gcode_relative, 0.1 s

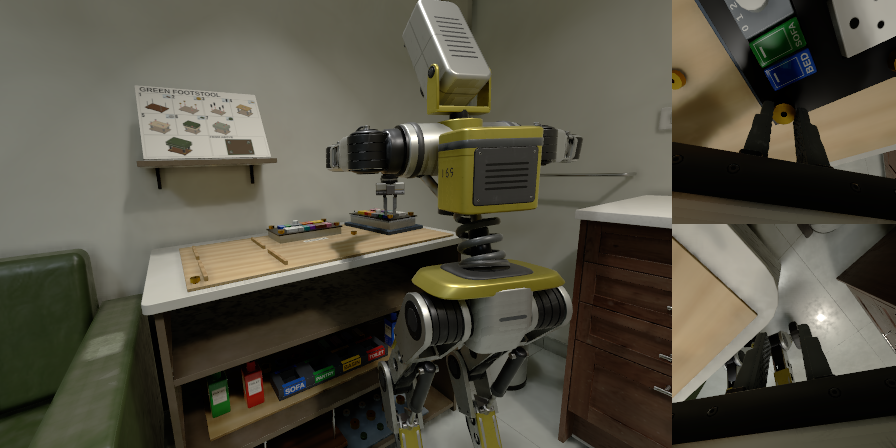R 407 -272 927, 0 0 -100, -19 -98 0, 31. L 516 -3 894, 0 0 -100, -28 -96 0, 23. Base. Camera -634 421 1075, 97 -17 -18, -18 -98 -4

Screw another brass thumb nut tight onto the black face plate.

T2 G91 G1 X1.0 Y0.1 Z-0.1 A-0.1 B0.4 C-12.3 S17.7
